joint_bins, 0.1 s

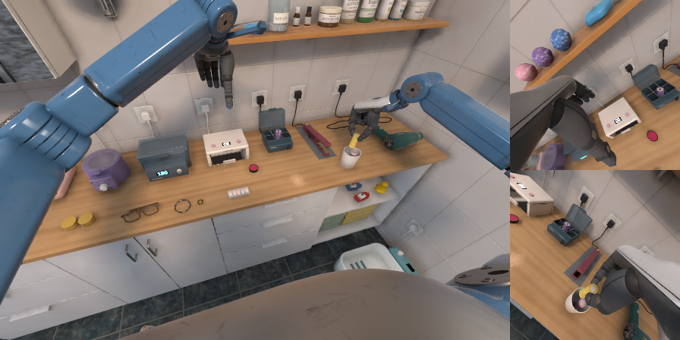R joints 19 74 -10 96 76 -64 -2, 698 -638 178, 0 -1 -100, 99 17 0, 9, tips 22 45 176, 23 85 177, 9 64 89, -15 60 80, -31 59 73. L joints 86 7 -65 81 46 -99 62, 825 -118 374, 0 0 -100, -100 0 0, 136, tips 22 15 175, 30 -149 177, 6 -149 178, -18 -150 173, -40 -147 146. Torso joints 417. Camera 136 -27 692, 67 -19 -72, -28 -96 0

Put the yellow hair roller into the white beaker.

128 127 127 127 128 128 127 0 128 128 128 128 128 128 128 128 128 128 128 128 128 128 128 128 128 128 128 128 128 128 255 128 128 128 128 128 128 128 128 128 128 128 128 128 128 128 128
